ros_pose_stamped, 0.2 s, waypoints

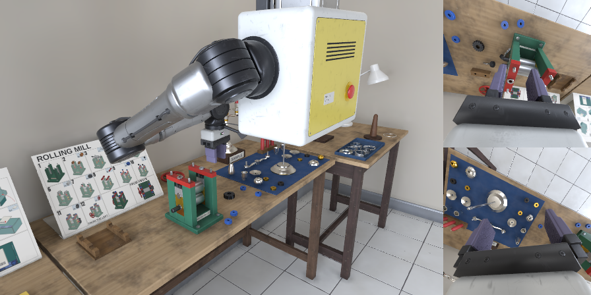R 326 -422 320, -31 -21 -93, -57 82 0, 94. L 317 -16 248, 0 0 -100, -8 100 0, 40. Base. Camera -376 710 625, 64 -70 -32, -74 -67 -2
right_pose: {position: {x: 0.3263, y: -0.4220, z: 0.3196}, orientation: {x: 0.295, y: -0.936, z: 0.057, w: 0.183}}
right_gripper: {position: 0.0940}
left_pose: {position: {x: 0.3169, y: -0.0162, z: 0.2479}, orientation: {x: -0.041, y: 0.999, z: -0.001, w: 0.002}}
left_gripper: {position: 0.0396}
base: {forward: 0.0000, left: 0.0000, turn_left: 0.000}

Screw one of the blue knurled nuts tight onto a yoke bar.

right_pose: {position: {x: 0.3266, y: -0.4221, z: 0.3198}, orientation: {x: 0.295, y: -0.936, z: 0.057, w: 0.182}}
left_pose: {position: {x: 0.2644, y: -0.0157, z: 0.2359}, orientation: {x: -0.063, y: 0.998, z: -0.001, w: 0.002}}
left_gripper: {position: 0.0426}
base: {forward: 0.0000, left: 0.0001, turn_left: 0.000}
